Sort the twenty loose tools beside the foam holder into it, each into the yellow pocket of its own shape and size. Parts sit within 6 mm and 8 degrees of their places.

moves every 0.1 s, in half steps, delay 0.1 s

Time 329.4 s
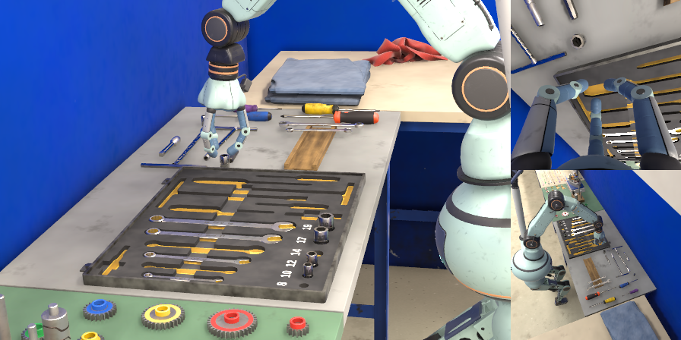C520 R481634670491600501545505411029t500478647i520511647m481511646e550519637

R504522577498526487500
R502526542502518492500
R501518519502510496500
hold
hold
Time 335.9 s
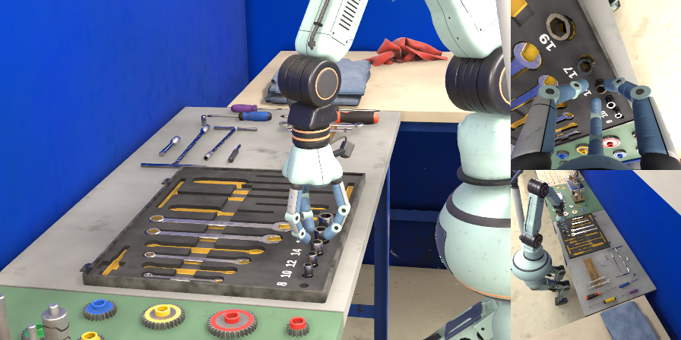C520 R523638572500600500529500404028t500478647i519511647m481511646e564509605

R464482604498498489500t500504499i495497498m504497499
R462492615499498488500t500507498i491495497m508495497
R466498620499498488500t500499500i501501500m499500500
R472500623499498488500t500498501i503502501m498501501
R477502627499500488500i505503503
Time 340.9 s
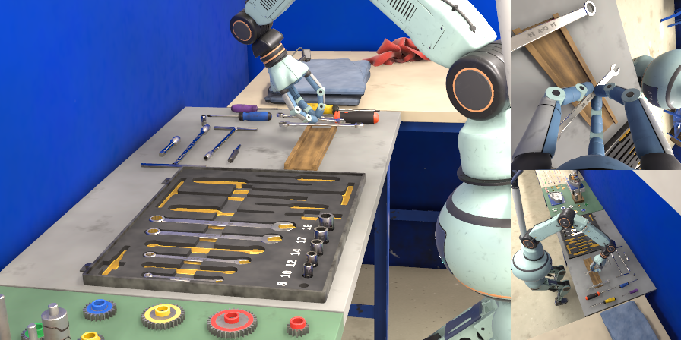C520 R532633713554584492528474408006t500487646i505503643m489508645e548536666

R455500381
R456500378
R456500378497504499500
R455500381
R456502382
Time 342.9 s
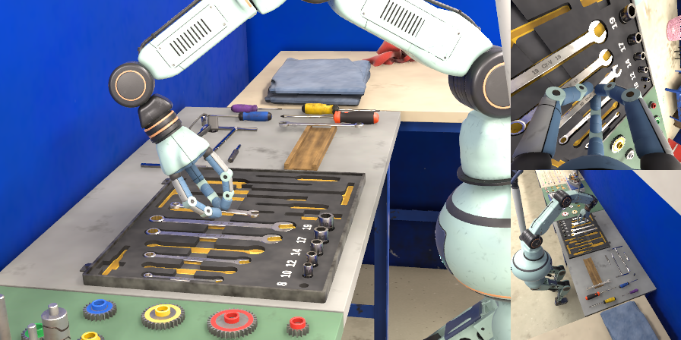C520 R484633582553584489523474406007t500487646i506503644m488507646e527541607

R460516394498504501500
R468524413
R477530445
R486530473
R496518491
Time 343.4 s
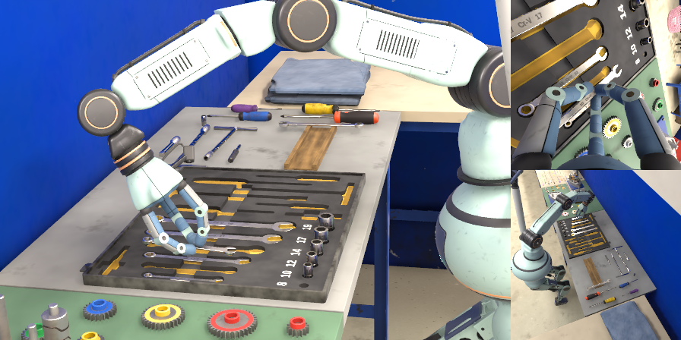C520 R475639560552584488522474406007t500487646i506503644m488507646e521558594

R499506498
hold
hold
hold
R500508500498500497500
R501516502498500494500
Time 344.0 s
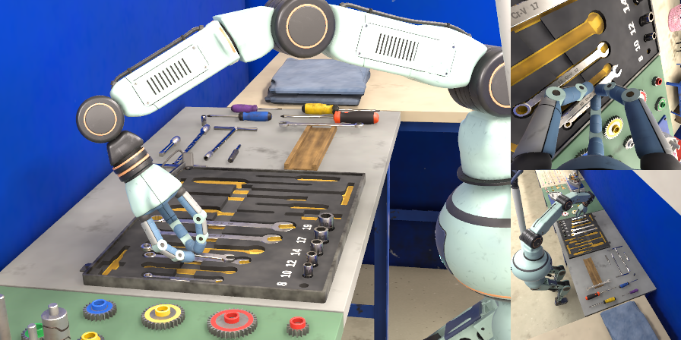C520 R475640559552584487521473406007t500487646i506503644m488507646e520560593

R499520503499498491500
R499518503497498492500
R501516502
R500512500t499505498m505494497
R500510500t500502499m502498499
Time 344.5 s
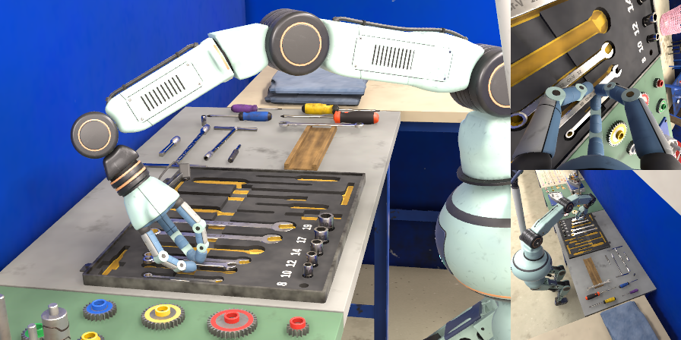C520 R475645559557581486521470407007t500487646i506503644m488507646e518567593

Rt500499500i501501500m499500500
R500506500t500496500i503502500m497501500
Rm496501500
Rt500498500
hold
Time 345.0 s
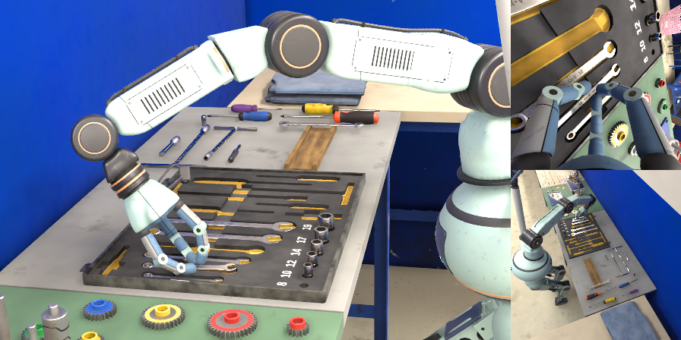C520 R475646559557581486521470407012t500483646i509505644m488508644e517568593

Rm495501502
Ri501500500m495501502
R500500500m494501502
R500486500
R500470500m494501502
R500448500i503502501m500500501
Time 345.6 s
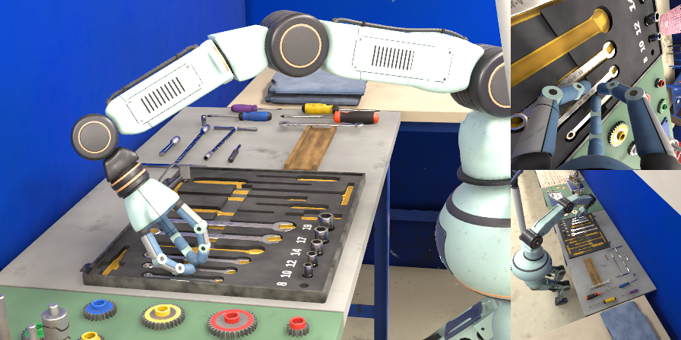C520 R475645559557581486521470407015t500483646i510505644m484509646e518567593

R500436500t500499500i505503502
R500444500i505504502m502500500
R502462499i504503502
R500480500
R500494500
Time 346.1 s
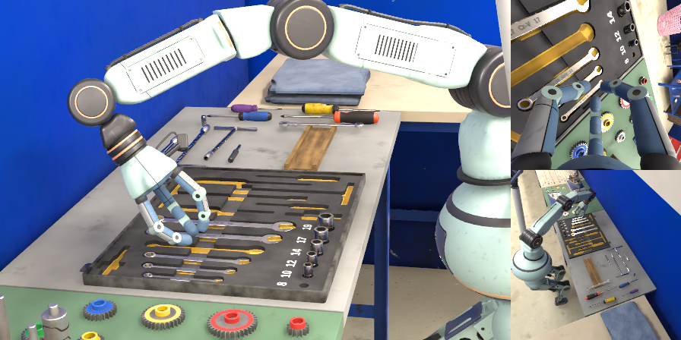C520 R475631559557581486521470407020t500482646i515508646m483509647e520560594

hold
hold
Rt500496501i503502501m498502501
Rt500481506i516510505m485509505
Rt500463506i536521506m465521506
Rt500446501i545526501m455526501
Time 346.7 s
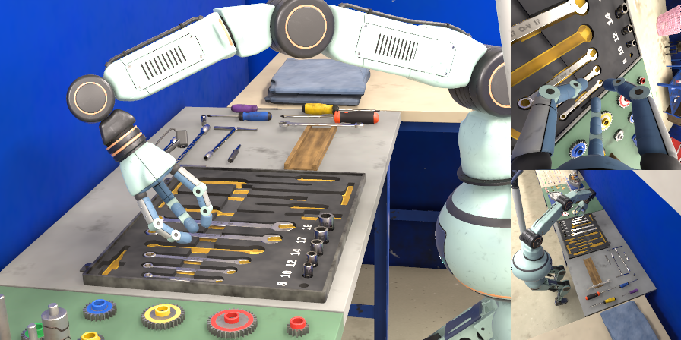C520 R475631559557581486521470407039t500472650i523513649m477513649e520560594

Rt500454495i542524495m458524495
Rt500471494
Rt500488496
Ri505503498
hold
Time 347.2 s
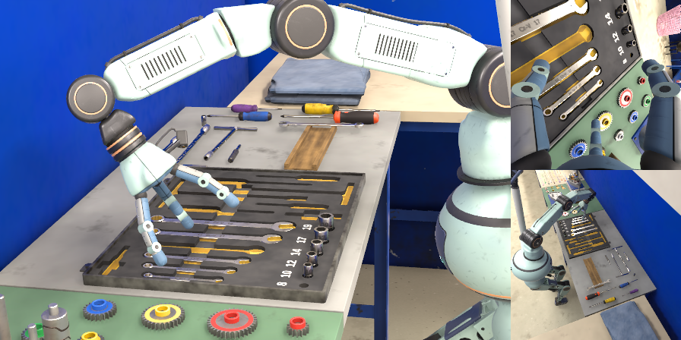C520 R475631559557581486521470407142t500419647i570540647m430540647e520560594

hold
R500500514502502499500t500510500i491495500m509495500
R503502532504504499500t500513500i489494500m511494500
R505502557509512503500i490494500m510494500
R505500579516522506500t500508500i491494500m509495500
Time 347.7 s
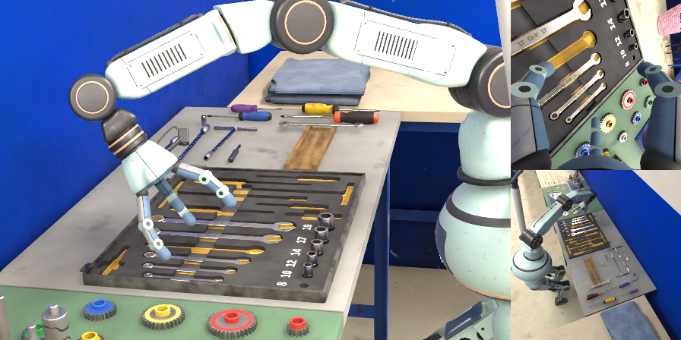C520 R475631564557581487518472406127t500428647i562536647m438536647e520559596

R509500605524534508500t500506500i490494500m510494500
R510502621530544509500t500505500i490494500m510494500
R511504630533546509500t500505500i490495500m510495500
R511504633531548510500t500507500i490494500m510494500
R511504633530550511500t500508500i490494500m510494500
